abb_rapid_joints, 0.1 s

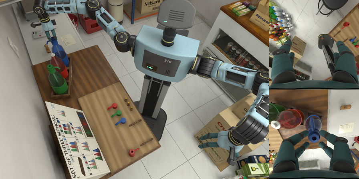R joints 68 126 -79 64 -77 90 -105, 64 -755 309, -2 -1 -100, -72 -69 2, 28, tips 18 -22 132, 19 22 132, -19 22 131, -19 -22 131. L joints 143 56 -126 88 117 -101 116, 465 346 445, 0 0 -100, 0 -100 0, 112, tips 19 66 131, 19 -66 131, -19 -66 131, -19 66 131. Torso joints 839. Base. Camera 780 47 1165, -52 -14 -84, -35 94 7
T_ROB_R: MoveAbsJ [68.2,126.4,-78.6,64.4,-76.9,89.7,-104.8], vmax, fine, tool0;
T_ROB_R: g_MoveTo 27.9;
T_ROB_R: Set_thumb [18.1,-21.9,131.6];
T_ROB_R: Set_index [18.6,22.2,131.6];
T_ROB_R: Set_middle [-18.6,21.7,131.1];
T_ROB_R: Set_ring [-18.6,-21.6,131.2];
T_ROB_L: MoveAbsJ [143.1,56.3,-126.3,88.3,116.6,-101.2,115.6], vmax, fine, tool0;
T_ROB_L: g_MoveTo 111.7;
T_ROB_L: Set_thumb [18.6,66.1,131.0];
T_ROB_L: Set_index [18.6,-66.1,131.0];
T_ROB_L: Set_middle [-18.6,-66.1,131.0];
T_ROB_L: Set_ring [-18.6,66.1,131.0];
Set_torso [839.1];
Set_base [0.0,0.0,0.0];

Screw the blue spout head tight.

T_ROB_R: MoveAbsJ [70.1,126.3,-80.3,64.9,-77.8,88.8,-117.7], vmax, fine, tool0;
T_ROB_R: g_MoveTo 24.8;
T_ROB_R: Set_thumb [18.1,-18.8,131.6];
T_ROB_R: Set_index [18.6,19.2,131.6];
T_ROB_R: Set_middle [-18.6,19.1,131.1];
T_ROB_R: Set_ring [-18.6,-19.1,131.3];
T_ROB_L: MoveAbsJ [143.1,56.2,-126.3,88.2,116.6,-101.3,115.5], vmax, fine, tool0;
Set_base [0.1,0.0,0.0];
